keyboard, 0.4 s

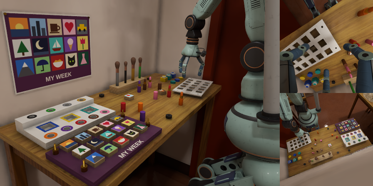R 265 253 1084, -2 100 0, -100 -2 4, 102, tips 0 -59 147, 51 29 147, -51 30 147. Base. Camera 370, 1 33 94, 100 -4 0

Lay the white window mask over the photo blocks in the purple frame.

> d74 f22 w64 e19
